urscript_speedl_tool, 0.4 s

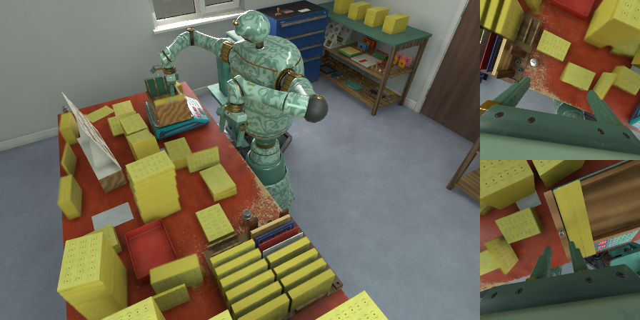R -420 833 1480, -7 100 -1, -31 -1 95, 33. L -71 743 944, -19 97 -15, -61 0 79, 110. Base. Camera 1156, -3 68 73, 100 4 0

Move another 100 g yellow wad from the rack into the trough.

speedl(in_tool([-0.041, -0.183, -0.016, -0.05, 0.25, 0.42]), a=5) # right
rq_move(178) # right
speedl(in_tool([0.000, 0.000, 0.000, 0.00, 0.00, 0.00]), a=5) # left
rq_move(0) # left
set_base([0.000, 0.000, 0.000])
